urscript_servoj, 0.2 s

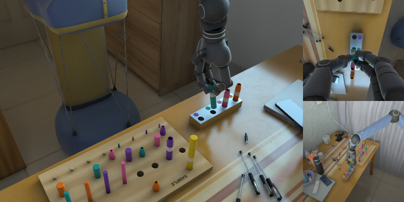R joints 112 9 -115 84 -62 22 -16, 860 99 135, 6 12 -99, -100 -4 -7, 3, tips 0 -14 175, 15 13 177, -15 11 177. Torso joints 552. Base. Camera 1369 -461 686, -65 42 -64, 54 84 0
servoj([1.9489, 0.1655, -2.0146, 1.4579, -1.0891, 0.3795, -0.2776])
rq_move(249)
set_thumb([0.000, -0.014, 0.175])
set_index([0.015, 0.013, 0.177])
set_middle([-0.015, 0.011, 0.177])
set_torso([0.552])
set_base([0.000, 0.000, 0.0000])

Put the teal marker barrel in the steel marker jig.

servoj([1.9330, 0.1651, -2.0149, 1.4591, -1.0793, 0.3644, -0.2747])
rq_move(255)
set_thumb([0.000, 0.008, 0.164])
set_index([0.015, -0.006, 0.168])
set_middle([-0.015, -0.007, 0.169])
set_base([0.000, 0.000, 0.0005])
